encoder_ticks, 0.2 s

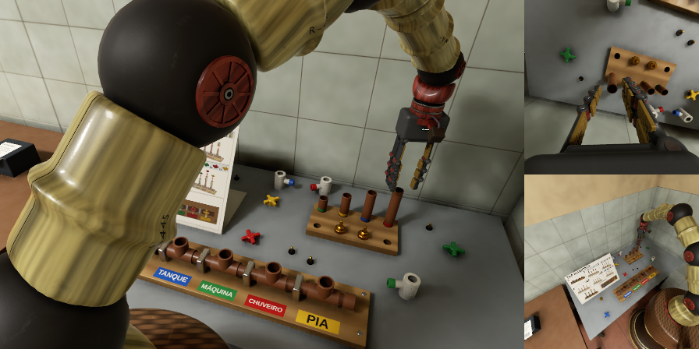R joints 47 42 17 63 0 58 -43, 533 -543 169, -1 0 -100, 8 100 0, 44. Torso joints 261. Base. Camera -118 -166 638, 82 -4 -57, -4 -100 2
2586,2529,2241,2764,2047,2707,1560,44,261,0,0,2048

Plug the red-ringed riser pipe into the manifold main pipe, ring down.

2584,2539,2241,2758,2047,2705,1562,44,261,0,0,2048
